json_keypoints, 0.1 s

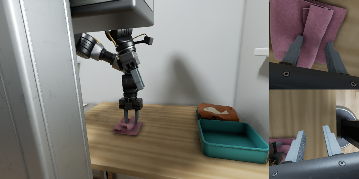R 248 -105 271, 0 -34 -94, -99 -16 6, 34. L 421 -4 43, 0 1 -100, -2 -100 -1, 43. Base. Camera -274 -242 388, 93 29 -24, 28 -96 -5
{"right": {"points": [247.7, -64.1, 383.8, 273.9, -100.4, 269.3, 221.2, -108.8, 272.4]}, "left": {"points": [421.4, -4.7, 162.8, 420.2, -35.3, 42.6, 421.5, 27.2, 42.9]}, "base": [0.0, 0.0, 0.000]}

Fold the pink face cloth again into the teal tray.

{"right": {"points": [247.7, -63.8, 383.8, 273.9, -100.1, 269.3, 221.2, -108.5, 272.4]}, "left": {"points": [421.4, -4.7, 164.6, 420.2, -39.8, 44.5, 421.7, 31.7, 44.8]}}
